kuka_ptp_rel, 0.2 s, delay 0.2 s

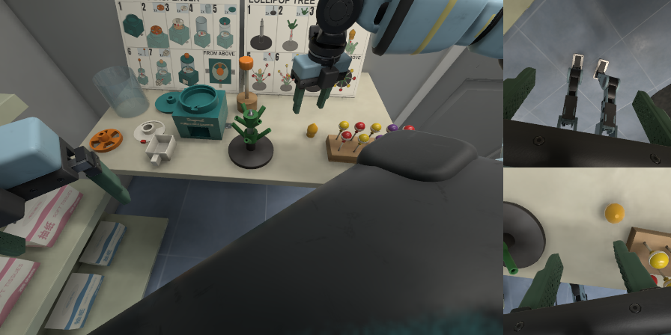R joints 141 72 -111 113 98 -90 55, 442 -386 137, 2 -1 -100, -26 -97 0, 58. L joints 147 33 -98 122 -63 85 -94, 363 104 221, 0 0 -100, 0 -100 0, 110. Torso joints 419. Base. Camera 168 -39 456, 48 -31 -82, -54 -84 0

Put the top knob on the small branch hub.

R: PTP_REL {A1 -2.82, A2 0.44, A3 -0.69, A4 -1.49, A5 -1.07, A6 2.68, A7 -3.58}
L: PTP_REL {A1 -0.01, A2 0.05, A3 -0.01, A4 0.02, A5 -0.01, A6 0.00, A7 -0.03}
